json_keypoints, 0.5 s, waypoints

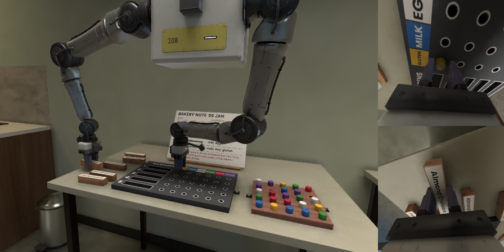R -14 -550 28, -1 0 -100, -100 7 1, 24. L -131 -127 32, 0 0 -100, 100 3 0, 29. Camera 698 223 372, -92 -34 -16, -35 94 2
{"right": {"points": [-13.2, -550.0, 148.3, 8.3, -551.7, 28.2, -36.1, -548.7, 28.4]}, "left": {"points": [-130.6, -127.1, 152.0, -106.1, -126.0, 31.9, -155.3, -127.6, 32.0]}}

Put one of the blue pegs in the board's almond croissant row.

{"right": {"points": [-33.9, -492.3, 186.9, -24.1, -492.9, 66.9, -44.5, -491.8, 66.9]}, "left": {"points": [-92.9, -45.3, 177.2, -65.8, -44.0, 57.2, -120.1, -45.7, 57.2]}}
